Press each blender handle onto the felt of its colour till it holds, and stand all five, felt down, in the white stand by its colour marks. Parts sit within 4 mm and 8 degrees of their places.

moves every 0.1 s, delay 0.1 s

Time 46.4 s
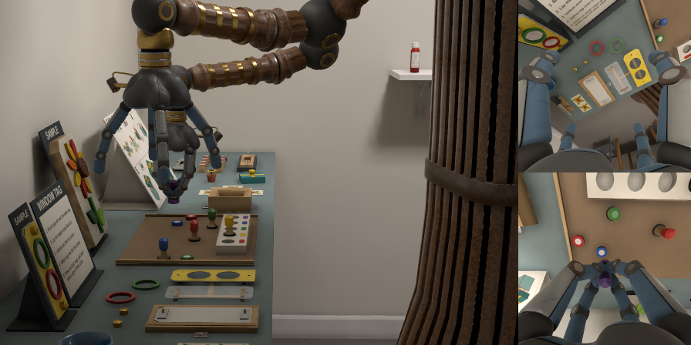C511 R449613764496600500429497429008t500488679i513500678m500515679r485500679e543525806 L454570627500600500479500598195t500610679i610500679m500390679r390500679e536506691

R550496497500498498500e535500514
R551500497500498499500e526488527
R550503497500497499500e513475541
R546508498500497498500e501471540
R538512499i483500490m500480489e494473532
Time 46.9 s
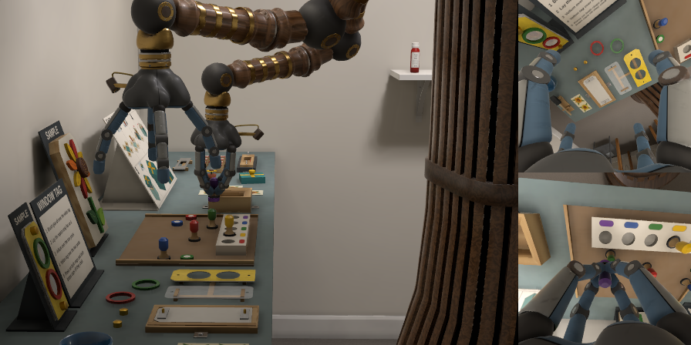C511 R477613764497600500433498426008t500488679i513500678m500515679r485500679e560517825 L454570627500600500479500598195t500610679i610500679m500390679r390500679e536506691

R526513499e488479523
R516513499499499499500e485485515
R509509499e485489509
R505504499e487492505
R502501500e491496502
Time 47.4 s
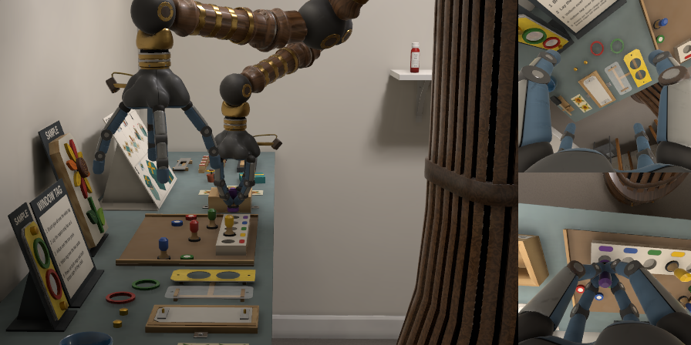C511 R485619764498600499434498425008t500488679i513500678m500515679r485500679e555510833 L453570627500600500480500598195t500610679i610500679m500390679r390500679e536506691

hold
hold
R501499499
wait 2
R502503499
R502507499500500501500
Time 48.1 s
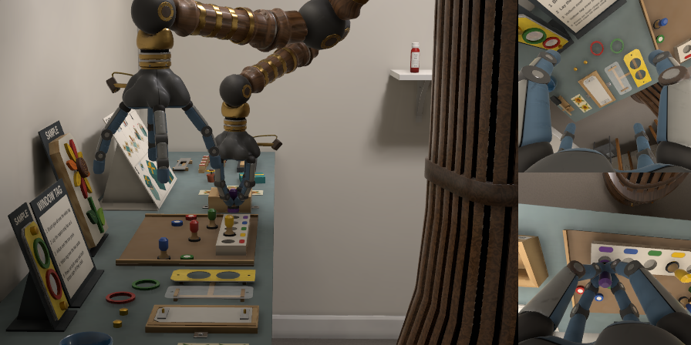C511 R485620764498600499434498425008t500488679i513500678m500515679r485500679e554509833 L453570627500600500480500598195t500610679i610500679m500390679r390500679e536506691

R501508499500500502500
R501508499
R502508499
R501508499
R501506500
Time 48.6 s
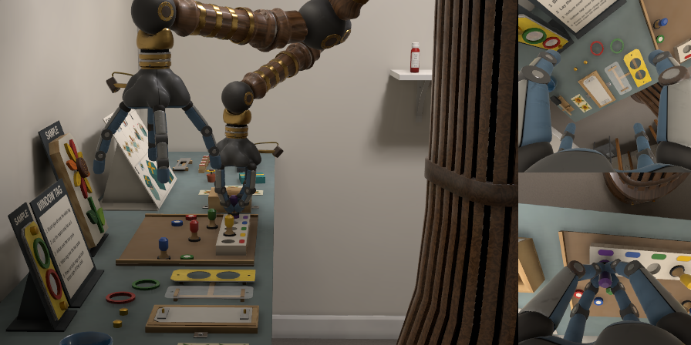C511 R485625764496600499434497425008t500488679i513500678m500515679r485500679e554510831 L453570627500600500480500598195t500610679i610500679m500390679r390500679e536506691

R501504500
hold
R501500499
hold
hold
Rt500506496i491500495m500489494r509500495
